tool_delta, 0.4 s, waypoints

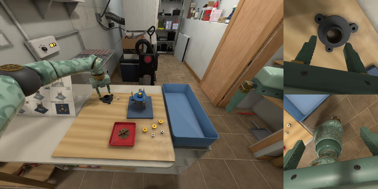R 310 209 155, 0 100 0, 88 0 -47, 110. L -256 416 497, -1 100 0, 85 1 53, 54. Camera 494, 0 65 76, 100 0 0

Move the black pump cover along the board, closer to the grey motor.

R500500500 L504507542500501501500
